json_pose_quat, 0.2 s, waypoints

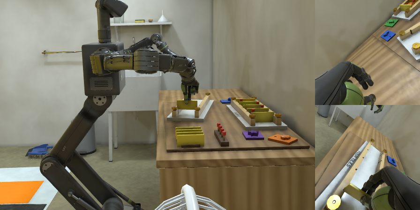R 414 -99 99, 0 8 -100, 22 97 8, 2, tips 15 38 124, 23 55 125, 6 55 125, -10 43 56, -22 42 51. L 368 463 184, 0 0 -100, -100 8 0, 16, tips 15 -31 124, 24 -62 125, 6 -62 125, -10 -40 66, -21 -39 59. Base. Camera 311 -1806 445, -2 98 -21, 100 2 -3
{"right": {"position": [0.414, -0.099, 0.099], "rotation": [0.003, -0.113, -0.993, -0.039], "gripper": 0.002, "thumb": [0.015, 0.038, 0.124], "index": [0.023, 0.055, 0.125], "middle": [0.006, 0.055, 0.125], "ring": [-0.010, 0.043, 0.056], "little": [-0.022, 0.042, 0.051]}, "left": {"position": [0.368, 0.463, 0.184], "rotation": [0.001, 0.678, -0.735, -0.001], "gripper": 0.016, "thumb": [0.015, -0.031, 0.124], "index": [0.024, -0.062, 0.125], "middle": [0.006, -0.062, 0.125], "ring": [-0.010, -0.040, 0.066], "little": [-0.021, -0.039, 0.059]}, "base": [0.000, 0.000, 0.000]}

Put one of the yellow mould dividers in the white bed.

{"right": {"position": [0.414, -0.099, 0.081], "rotation": [-0.003, -0.105, -0.994, -0.040], "gripper": 0.000, "thumb": [0.016, 0.050, 0.121], "index": [0.022, 0.049, 0.123], "middle": [0.006, 0.050, 0.123], "ring": [-0.010, 0.043, 0.055], "little": [-0.021, 0.042, 0.051]}, "left": {"position": [0.368, 0.462, 0.185], "ring": [-0.010, -0.040, 0.067]}}
